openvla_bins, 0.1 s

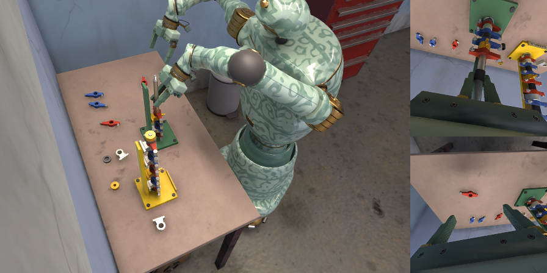R -196 -360 1308, -41 74 53, 62 66 -43, 106. L -175 -128 1086, -66 65 37, 45 74 -50, 22. Base. Camera 1018, 8 -60 -80

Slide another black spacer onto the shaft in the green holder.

128 128 128 128 128 128 246 127 133 134 127 128 128 0 128 128 128
